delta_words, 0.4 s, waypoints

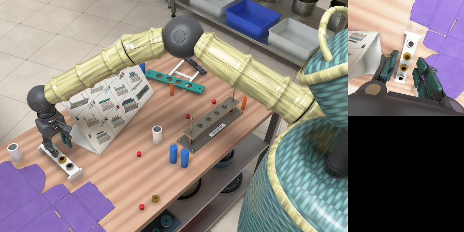R -396 976 784, 1 100 0, -70 1 -72, 48. Base. Camera 1106, 1 72 69, 100 -2 0

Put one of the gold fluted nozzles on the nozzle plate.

R left 5 down 38 away 2 cw 1 tipleft 1 B500500500
